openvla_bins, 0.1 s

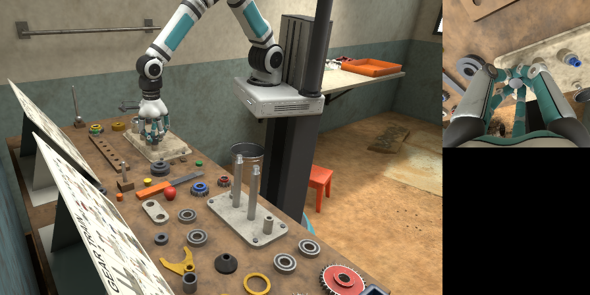R -241 -36 1146, -3 89 45, 62 -34 71, 22, tips 0 -19 146, 10 -15 144, 18 4 144, -1 20 145, -19 7 144. Base. Camera 572, 4 -89 -45

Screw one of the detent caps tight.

128 126 127 128 123 125 33 128 128 128 128 128 128 128 128 128 128 128 128 127 128 128 128 128 128
